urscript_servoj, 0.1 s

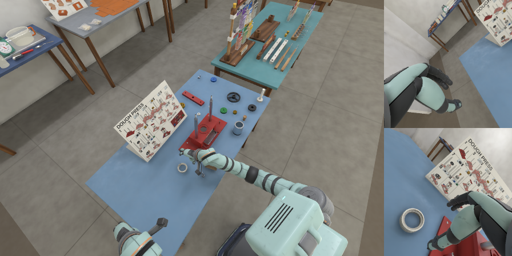R joints 68 13 -15 93 45 -107 58, 674 -50 94, 18 4 -98, 96 20 18, 76, tips 12 -5 104, 18 83 105, 3 84 105. L joints 145 93 -81 109 137 -128 110, 498 310 382, 0 0 -100, -93 -37 0, 33, tips 12 -17 104, 17 -62 105, 4 -62 105. Torso joints 104. Base. Camera 325 179 1019, 43 -35 -83, -68 -73 -5
servoj([1.1801, 0.2356, -0.2655, 1.6282, 0.7808, -1.8700, 1.0054]) # right
rq_move(15) # right
set_thumb([0.012, -0.005, 0.104]) # right
set_index([0.018, 0.083, 0.105]) # right
set_middle([0.003, 0.084, 0.105]) # right
servoj([2.5225, 1.6245, -1.4109, 1.8985, 2.3953, -2.2270, 1.9209]) # left
rq_move(150) # left
set_thumb([0.012, -0.017, 0.104]) # left
set_index([0.017, -0.062, 0.105]) # left
set_middle([0.004, -0.062, 0.105]) # left
set_torso([0.104])
set_base([0.000, 0.000, 0.0000])

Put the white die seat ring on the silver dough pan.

servoj([1.2776, 0.2043, -0.3366, 1.4271, 0.8344, -1.8608, 1.0504]) # right
servoj([2.5196, 1.6244, -1.4111, 1.9009, 2.3932, -2.2233, 1.9208]) # left
set_thumb([0.012, -0.016, 0.104]) # left
set_index([0.017, -0.063, 0.105]) # left
set_middle([0.004, -0.063, 0.105]) # left
set_torso([0.105])
